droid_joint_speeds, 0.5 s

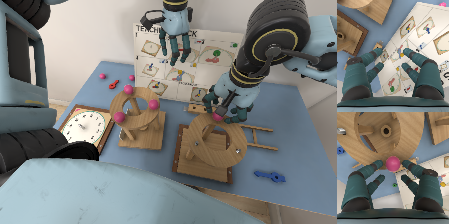R joints 100 28 -79 118 -80 101 -163, 359 -45 204, 7 -2 -100, 27 96 0, 38, tips 19 -27 131, 19 27 131, -19 27 131, -19 -27 131. L joints 124 36 -108 92 -63 92 98, 484 149 250, 1 -1 -100, 69 72 0, 42, tips 19 29 131, 19 -29 131, -19 -29 131, -19 29 131. Torso joints 542. Head 21 58. Camera 118 25 517, 49 19 -85, 36 -93 0

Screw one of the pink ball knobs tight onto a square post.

[0.01, 0.00, -0.01, 0.00, -0.01, 0.00, 0.03, 0.92, 0.000, 0.029, -0.003, 0.000, -0.032, -0.005, 0.000, -0.031, -0.005, 0.000, 0.030, -0.005, 0.00, 0.00, 0.00, 0.00, 0.00, 0.00, 0.00, 0.63, 0.000, 0.000, 0.000, 0.000, 0.000, 0.000, 0.000, 0.000, 0.000, 0.000, 0.000, 0.000, 0.000, 0.00, 0.00]
